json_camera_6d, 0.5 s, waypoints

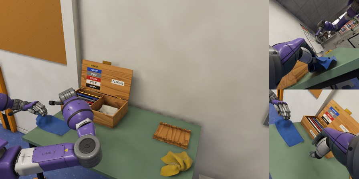R -335 148 1036, -7 86 50, -8 -51 86, 30, tips 15 24 124, 21 69 126, 4 69 125, -13 70 122. L -589 163 1201, 78 63 4, -56 66 51, 0, tips 15 -39 126, 21 -52 126, 3 -52 127, -13 -47 122. Base. Camera 787, 6 -89 -46
{"right": {"position": [-0.335, 0.148, 1.036], "rotation": [-0.994, -0.017, -0.104, -0.081, -0.508, 0.858], "gripper": 0.030, "thumb": [0.015, 0.024, 0.124], "index": [0.021, 0.069, 0.126], "middle": [0.004, 0.069, 0.125], "ring": [-0.013, 0.070, 0.122]}, "left": {"position": [-0.589, 0.163, 1.201], "rotation": [-0.294, 0.413, -0.862, -0.558, 0.658, 0.505], "gripper": 0.000, "thumb": [0.015, -0.039, 0.126], "index": [0.021, -0.052, 0.126], "middle": [0.003, -0.052, 0.127], "ring": [-0.013, -0.047, 0.122]}, "base": [0.000, 0.000, 0.000]}

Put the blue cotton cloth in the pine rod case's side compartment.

{"right": {"position": [-0.305, 0.141, 1.005], "rotation": [-0.996, -0.029, -0.081, -0.057, -0.475, 0.878], "gripper": 0.030, "thumb": [0.015, 0.024, 0.124], "index": [0.021, 0.069, 0.126], "middle": [0.004, 0.069, 0.125], "ring": [-0.013, 0.070, 0.122]}, "left": {"position": [-0.528, 0.065, 1.116], "rotation": [0.227, 0.443, -0.867, -0.771, 0.625, 0.117], "gripper": 0.000, "thumb": [0.016, -0.054, 0.121], "index": [0.020, -0.043, 0.123], "middle": [0.005, -0.047, 0.124], "ring": [-0.013, -0.047, 0.122]}, "base": [0.000, 0.000, 0.000]}
